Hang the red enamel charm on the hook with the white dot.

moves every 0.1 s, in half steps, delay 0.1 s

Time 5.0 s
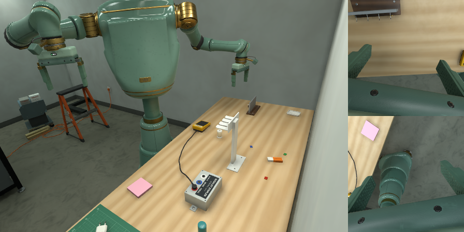C526 R401550424500600500400500492110e343507468 L592607561499600499422499437110e532545600

L511498542500494500500e489496505 B507492486
L511498542502494499500 B507492487
L508500539502496499500 B506493488
L509500536500496500500 B506494489
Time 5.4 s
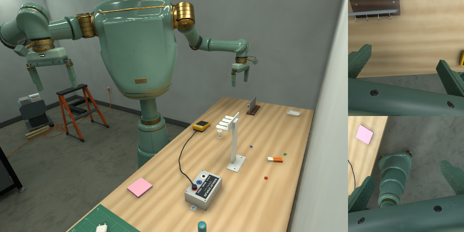C526 R393550423500600500400500496110e337507469 L591607561500600499422499437110e529544595

L508500531500496500500 B505494489
L507500527500496500500 B505494490
L506498525500496500500 B504495492
L505498521 B503496493
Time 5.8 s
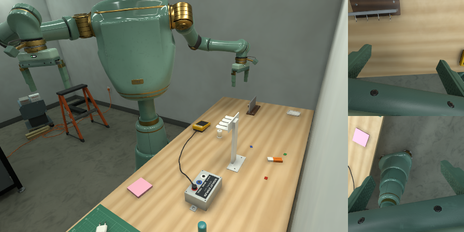C526 R387550422500600500400500500110e333507470 L591607561499600499422499438110e527543592

L506500518500498500500 B503497494
L503502515 B503498495
L503500510 B502498497
L502500506 B501498498
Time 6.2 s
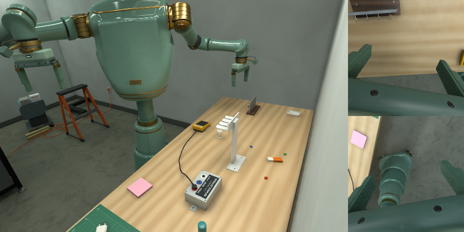C526 R384550422500600500400500501110e331507471 L592607560499600499422499438110e527542590

L501498504500498500500
hold
L501500502
hold
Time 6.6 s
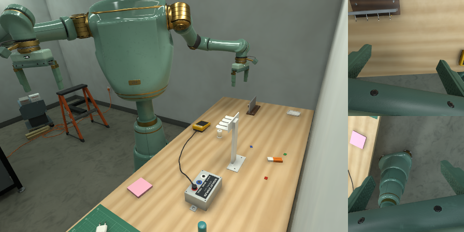C526 R383550422500600500400500501110e330507471 L591607561499600499422499437110e527542590

hold
hold
L502496482501492502500e507512490
L507494458504482502497e521526478
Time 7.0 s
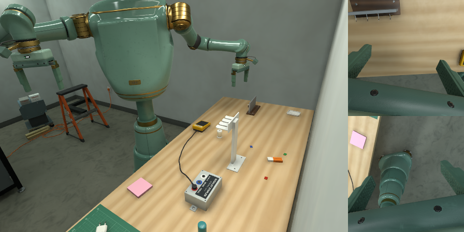C526 R383550422500600500400500501110e330507471 L591607561499600499423499437110e527543589

L512492427506468505500e538538460
L514490406507460507496e553540447
L514488393507456510500e570520447
L511488393507454510497e582494456
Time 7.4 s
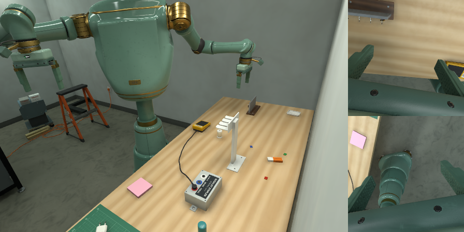C526 R383550422500600500400500501110e330507471 L594605544495600503440499420103e538550579

L510488394505452511500e584482456
L508488395504454509496e581478451
L509488393503454510500e578478444
L507490391501454512497e570480437
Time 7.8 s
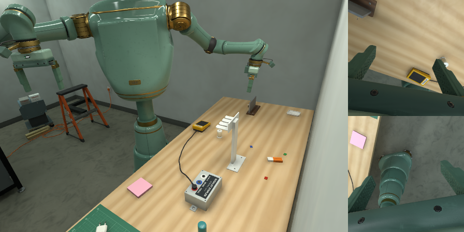C526 R383550422500600500400500501110e330507471 L596603521486599504471500404096e556545569

L505490390501452512500e562484433
L503488392501452512497e554486431
L502490390498452511500
L501490388495452511496
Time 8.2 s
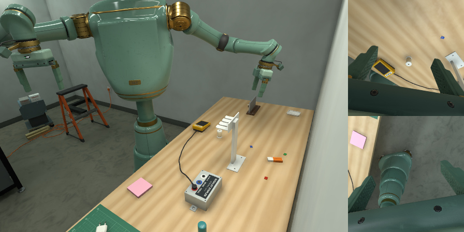C526 R383550422500600500400500501110e330507471 L597601498477597499505501400090e568542554

L497490391495452511500
L495492390495452511497e524496434
L493494389493452510500e515504435
L489494387490450510496e510506439
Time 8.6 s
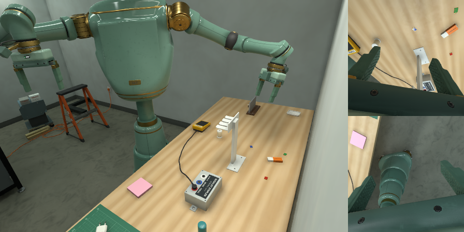C526 R383550422500600500400500501110e330507471 L596600474471595488539501408083e574540539

L485494387490450510500e505506445
L482496390490452510497e501510447
L477496390489452508500e495516452
L470498391487452507497e490522455
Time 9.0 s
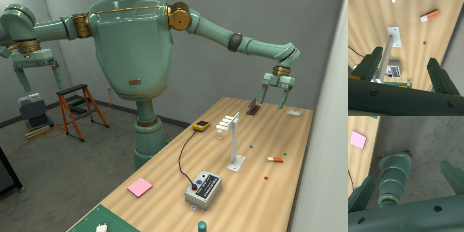C526 R383550422500600500400500501110e330507471 L593599450471592473569501428076e574541527

L464500393491466504500e486522443
L461502402494482502497
L468502425
L477502455
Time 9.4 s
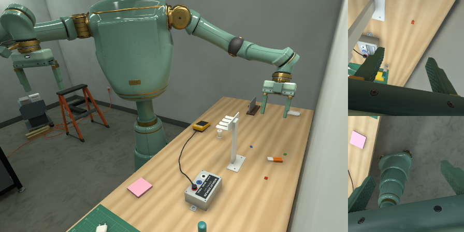C526 R383550422500600500400500501110e330507471 L586599429475590463583501444070e572545515

L486502478
hold
hold
hold
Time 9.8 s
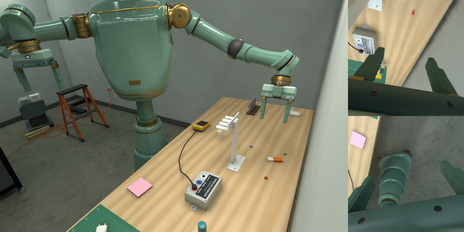C526 R383550422500600500400500501110e330507471 L584599424475589463583500444070e571545512

hold
R500506500e498498501 L498506501e504500502
R500518500e498500501 L498516501e510504503
R498530501e496510501 L501530502e512512503
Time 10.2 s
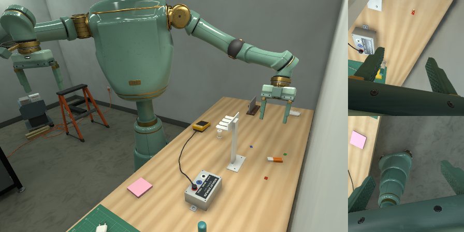C526 R383552422500600500400500501110e330507471 L584601424475589463583500444070e572546513

R500540500e496520501 L500540500e511522502
R501550502e497528500 L500548500e510526500
R501552502e497534500 L500552500e507530500
R500544500e497534500 L500546500e507530500
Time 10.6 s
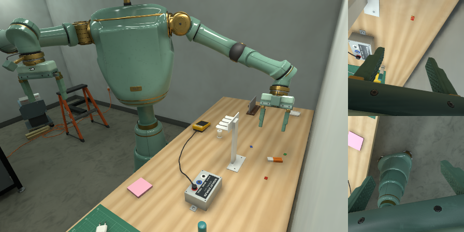C526 R383562422500600500400500501110e330513471 L584611424475589463583500444070e574551513

R500540500e499534498 L498540501e507532500
R498542501e499536498 L500540500e506532501
R498542501e497536500 L500542500e506530498
R500538500e499534498 L500540500e507530500
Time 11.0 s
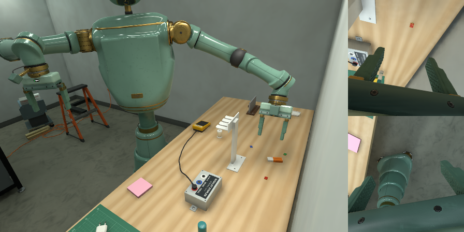C526 R383571422500600500400500501110e329520471 L584620424475589463583500444070e575558513

R500542500e498536497 L501540502e507532500
R500542500e498536497 L500542503e507530500
R501540502e498536497 L498540501e506530498
R500538503e498534497 L500538500e506528498
